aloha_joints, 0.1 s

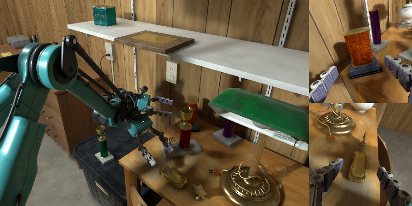R joints -23 43 139 -53 109 104, 543 -167 82, 0 -82 -57, -100 0 0, 81. L joints 3 61 139 76 56 -82, 810 14 91, 60 -77 -21, -79 -62 0, 103. Torso joints 14. Camera 63 -593 658, 63 60 -49, 69 -72 0
[0.050, 1.064, 2.423, 1.320, 0.971, -1.435, 0.89, -0.407, 0.758, 2.434, -0.923, 1.898, 1.811, 0.70, 0.014]

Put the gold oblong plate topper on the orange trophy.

[-0.001, 1.130, 2.368, 1.311, 0.921, -1.419, 0.89, -0.368, 0.814, 2.523, -0.930, 1.866, 1.787, 0.70, 0.014]
